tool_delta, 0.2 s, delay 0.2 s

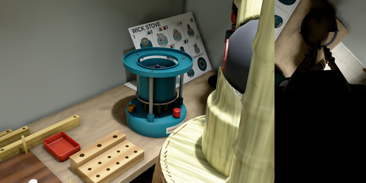R 398 489 1096, 0 100 0, 100 0 -1, 22. Camera 564, 0 46 89, 100 1 0

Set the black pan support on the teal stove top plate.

R502499524500501499500
